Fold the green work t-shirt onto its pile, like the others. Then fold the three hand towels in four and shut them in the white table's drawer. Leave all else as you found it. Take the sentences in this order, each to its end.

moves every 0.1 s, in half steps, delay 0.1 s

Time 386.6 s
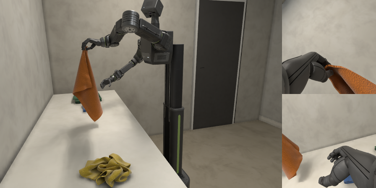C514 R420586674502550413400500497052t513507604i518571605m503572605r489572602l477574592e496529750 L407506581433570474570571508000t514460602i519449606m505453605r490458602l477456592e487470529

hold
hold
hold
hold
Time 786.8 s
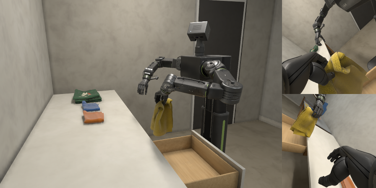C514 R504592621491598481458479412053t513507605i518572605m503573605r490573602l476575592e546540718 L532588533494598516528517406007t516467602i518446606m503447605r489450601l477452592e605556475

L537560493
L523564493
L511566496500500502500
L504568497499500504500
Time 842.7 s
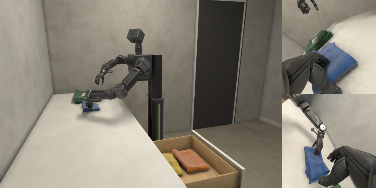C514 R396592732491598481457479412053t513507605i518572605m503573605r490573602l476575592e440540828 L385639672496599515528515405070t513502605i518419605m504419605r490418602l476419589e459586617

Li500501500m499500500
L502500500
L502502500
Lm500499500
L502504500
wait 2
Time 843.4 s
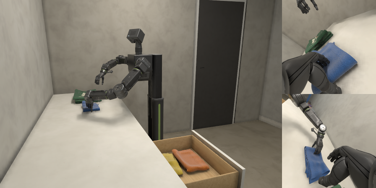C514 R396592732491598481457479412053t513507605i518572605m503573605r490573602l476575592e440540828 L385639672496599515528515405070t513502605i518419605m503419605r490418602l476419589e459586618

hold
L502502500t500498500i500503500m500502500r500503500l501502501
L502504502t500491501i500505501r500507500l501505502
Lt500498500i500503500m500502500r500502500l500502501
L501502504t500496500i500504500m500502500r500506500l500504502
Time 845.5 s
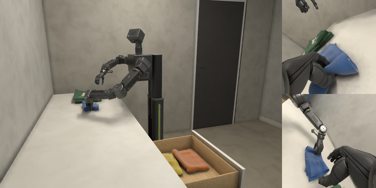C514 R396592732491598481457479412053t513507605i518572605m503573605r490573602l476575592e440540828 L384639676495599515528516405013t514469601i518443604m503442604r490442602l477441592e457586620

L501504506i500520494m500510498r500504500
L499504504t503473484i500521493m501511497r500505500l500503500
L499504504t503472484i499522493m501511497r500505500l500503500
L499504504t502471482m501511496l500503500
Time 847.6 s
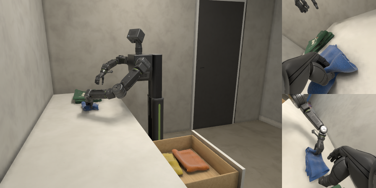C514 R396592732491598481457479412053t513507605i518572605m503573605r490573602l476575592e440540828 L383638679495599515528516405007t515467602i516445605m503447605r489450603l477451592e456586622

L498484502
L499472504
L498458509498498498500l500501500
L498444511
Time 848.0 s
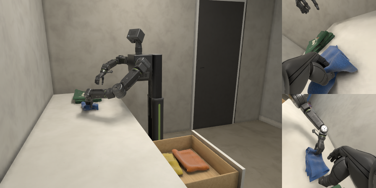C514 R396592732491598481457479412053t513507605i518572605m503573605r490573602l476575592e440540828 L383636679496599515528515405007t515466602i516445605m503448605r489451603l477451592e456586621

L500436510
L500432510
L502430510t503468480
L502428510
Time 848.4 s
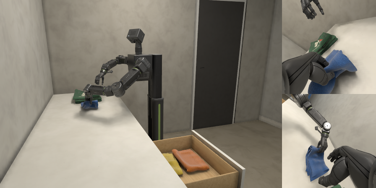C514 R396592732491598481457479412053t513507605i518572605m503573605r490573602l476575592e440540828 L382627681496599514529514405007t515466602i515445606m503448605r489451602l477452592e454582619

L502428510r500503500
L504430509i501526489m501511495
L506432509
L505434507e488470490
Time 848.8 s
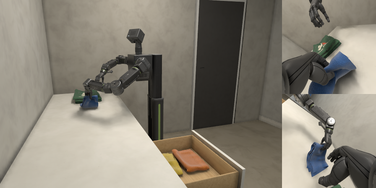C514 R396592732491598481457479412053t513507605i518572605m503573605r490573602l476575592e440540828 L382615683496599513529514405006t516466602i516445606m503448605r489452603l477452592e453578618

L506438501500498500500m500512495
L509442496502496500500
L512444489502494502500
L515446483504494501500
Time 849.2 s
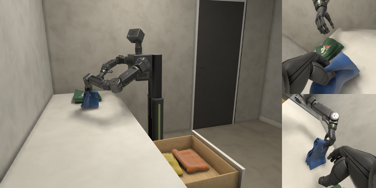C514 R396592732491598481457479412053t513507605i518572605m503573605r490573602l476575592e440540828 L383605684496599513530514406006t517466602i518445606m504448605r489452603l477452592e451574615

L518446476504494501500
L521448470504494501500
L523450463502494502500l500501500
L526452456502494502500
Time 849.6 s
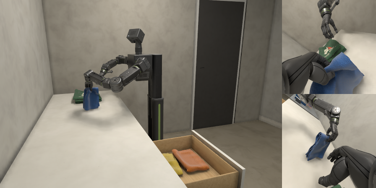C514 R396592732491598481457479412053t513507605i518572605m503573605r490573602l476575592e440540828 L385597681495599515532516407006t517466602i518445606m503448605r489452603l477452592e453571611

L529454450502494502500
L532456445504492501500
L535458440
L537460436504494499500
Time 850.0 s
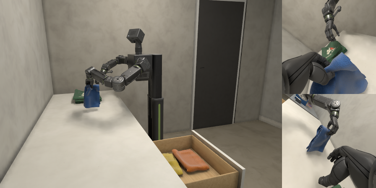C514 R396592732491598481457479412053t513507605i518572605m503573605r490573602l476575592e440540828 L389588673493598517536518409006t516466602i518445606m503448605r489452603l477453592e459569604

L535464436504494499500
L531470441502494502500
L527476450502496502500
L523484459502496500500
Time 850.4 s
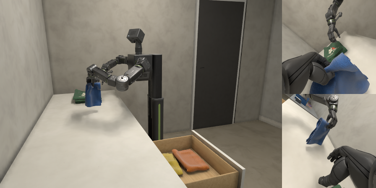C514 R396592732491598481457479412053t513507605i518572605m503573605r490573602l476575592e440540828 L394583664492598518539520410006t516466602i519445606m503448605r489452603l477453592e466566597

L515488473
L510494486
hold
hold
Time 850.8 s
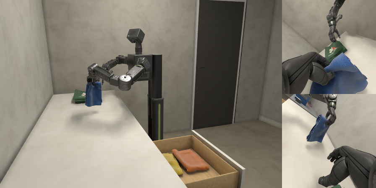C514 R396592732491598481457479412053t513507605i518572605m503573605r490573602l476575592e440540828 L397580657492598519541521411006t516466602i519445606m503448605r489451603l477453592e471565595

hold
hold
hold
hold
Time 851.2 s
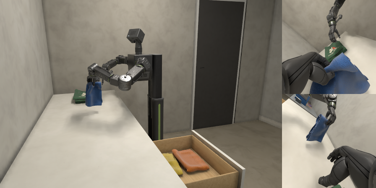C514 R396592732491598481457479412053t513507605i518572605m503573605r490573602l476575592e440540828 L397580657492598519541521411006t516466602i519445606m503448605r489451603l477453592e471565594

hold
hold
hold
hold
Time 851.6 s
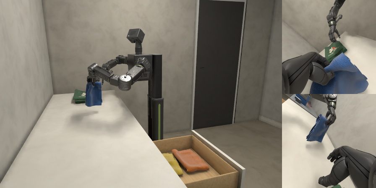C514 R396592732491598481457479412053t513507605i518572605m503573605r490573602l476575592e440540828 L397580657492598519541521411006t516466602i519445606m503448605r489451603l477453592e471565594

hold
Lt503468479
hold
hold
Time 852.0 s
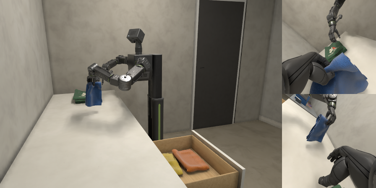C514 R396592732491598481457479412053t513507605i518572605m503573605r490573602l476575592e440540828 L397580657492598519541521411006t516466602i519445606m503448605r489451603l477453592e471565594

hold
hold
hold
hold
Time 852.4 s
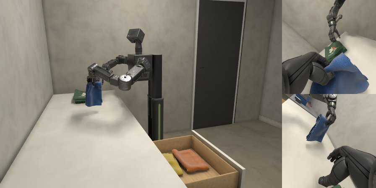C514 R396592732491598481457479412053t513507605i518572605m503573605r490573602l476575592e440540828 L397580657492598519541521411006t516466602i519445606m503448605r489451603l477453592e471565594

hold
hold
hold
hold
hold
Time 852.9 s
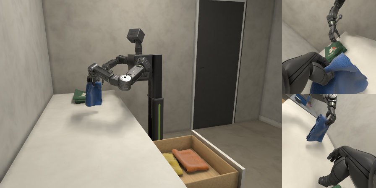C514 R396592732491598481457479412053t513507605i518572605m503573605r490573602l476575592e440540828 L397580657492598519541521411006t516466602i519445606m503448605r489451603l477453592e471565594

hold
hold
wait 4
B500503502
B499508506
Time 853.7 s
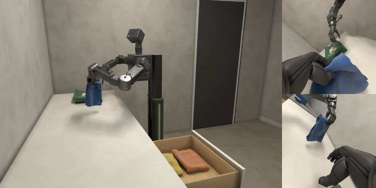C514 R396592732491598481457479412053t513507605i518572605m503573605r490573602l476575592e440540828 L397580657492598519541521411006t516466602i519445606m503448605r489451603l477453592e471565594

B497516512
L505498493500500502500 B496524518
B495532523
B494538528
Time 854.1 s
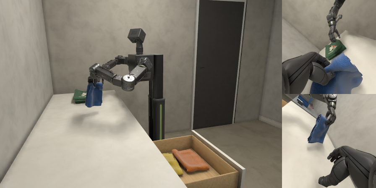C514 R398592721491598481461479411053t513507605i518572605m503573605r490573602l476575592e439540820 L403580646491598518545520413006t516466602i519445606m503448605r489451603l477453592e478565588

B493544533
B491550537
B490556541
B489560545
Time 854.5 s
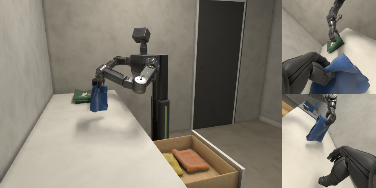C514 R407592692494598480470479407053t513507605i518572605m503573605r490573602l476575592e437540796 L419580618489598517553520418006t515466602i519446606m503448605r489451603l477453592e498565569

B488564548
B487567550
B487570552
B487571553
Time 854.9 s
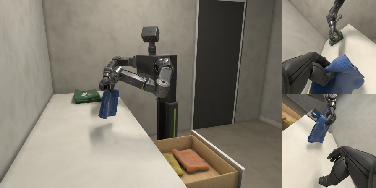C514 R425592653496598479484479404053t513507605i518572605m503573605r490573602l476575592e440540762 L448580581487598516564521426006t515466602i519446606m503448605r489451604l477453592e531565545

Lt504467479 B487571554
B486571554
B487570553
Lm501513494 B487569551
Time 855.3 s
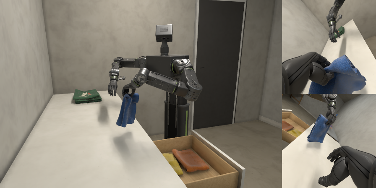C514 R451592613500598479499479402053t513507605i518572605m503573605r490573602l476575592e447540723 L485580546484598513575521438006t513466602i519446606m503447605r489451604l477453592e573565523

Lr501504498 B488566549
B488562546
Li497525489r501509496 B490558543
B491553540
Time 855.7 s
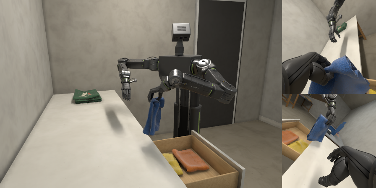C514 R476592584502598479512479403053t513507605i518572605m503573605r490573602l476575592e460540689 L518580522482598511583521448006t513466602i519446606m503447606r489450603l477453592e614565510

B492547536
B493541531
B494535526
B495528521
